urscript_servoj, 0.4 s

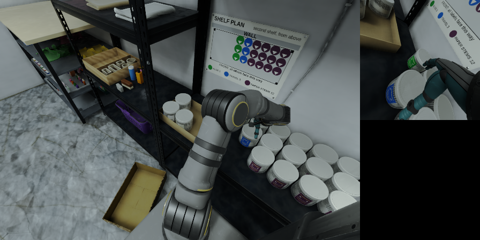R joints 69 39 -36 93 72 48 -92, 91 -514 643, 0 0 -100, 64 -77 0, 81, tips 12 -26 94, 18 101 97, 3 101 98. Torso joints 272. Base. Head -48 47. Camera -7 98 1245, 46 -51 -73, -74 -67 0
servoj([1.2028, 0.6868, -0.6200, 1.6190, 1.2602, 0.8346, -1.6068])
rq_move(0)
set_thumb([0.012, -0.026, 0.094])
set_index([0.018, 0.101, 0.097])
set_middle([0.003, 0.101, 0.098])
set_torso([0.272])
set_base([0.000, 0.000, 0.0000])
set_head([-0.8302, 0.8148])

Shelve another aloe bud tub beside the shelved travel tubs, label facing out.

servoj([1.1287, 0.5659, -0.6576, 1.7137, 1.1913, 0.8213, -1.5565])
set_thumb([0.013, -0.024, 0.096])
set_index([0.018, 0.103, 0.096])
set_middle([0.003, 0.102, 0.097])
set_head([-0.8315, 0.8148])
